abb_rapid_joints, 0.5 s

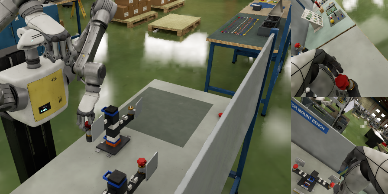R joints 128 71 -66 86 99 -106 47, 564 -278 624, 0 -1 -100, 100 0 0, 22, tips 15 24 122, 17 78 123, 7 47 80, -11 43 71. L joints 144 39 -114 124 137 -23 1, 443 -70 239, -3 17 -99, -19 97 17, 45, tips 14 -20 134, 26 -82 135, 7 -81 135, -11 -44 71. Torso joints 618. Base. Camera 1158 -797 940, -44 75 -50, 86 51 1
T_ROB_R: MoveAbsJ [127.6,70.5,-65.6,86.3,99.4,-105.9,46.6], vmax, fine, tool0;
T_ROB_R: g_MoveTo 22.4;
T_ROB_R: Set_thumb [15.3,23.8,122.3];
T_ROB_R: Set_index [17.3,78.0,123.3];
T_ROB_R: Set_middle [7.0,46.7,80.3];
T_ROB_R: Set_ring [-10.7,43.3,71.1];
T_ROB_L: MoveAbsJ [144.2,39.1,-114.4,124.1,136.7,-22.6,1.5], vmax, fine, tool0;
T_ROB_L: g_MoveTo 44.9;
T_ROB_L: Set_thumb [13.6,-20.2,133.8];
T_ROB_L: Set_index [25.8,-81.5,135.1];
T_ROB_L: Set_middle [7.0,-81.0,134.9];
T_ROB_L: Set_ring [-10.6,-43.8,70.9];
Set_torso [617.5];
Set_base [0.0,0.0,0.0];

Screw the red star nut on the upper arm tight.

T_ROB_R: MoveAbsJ [127.6,70.4,-65.6,86.2,99.4,-105.9,46.6], vmax, fine, tool0;
T_ROB_R: g_MoveTo 22.0;
T_ROB_R: Set_thumb [15.7,24.2,122.4];
T_ROB_R: Set_index [17.4,78.1,123.3];
T_ROB_R: Set_middle [7.0,46.5,80.2];
T_ROB_R: Set_ring [-10.7,43.5,70.3];
T_ROB_L: MoveAbsJ [139.8,40.9,-109.9,123.0,135.7,-27.1,-4.0], vmax, fine, tool0;
T_ROB_L: g_MoveTo 32.7;
T_ROB_L: Set_thumb [14.8,-25.4,133.9];
T_ROB_L: Set_index [25.8,-74.3,135.1];
T_ROB_L: Set_middle [7.0,-74.0,134.9];
T_ROB_L: Set_ring [-10.6,-43.6,70.7];
Set_base [-0.1,0.0,0.0];
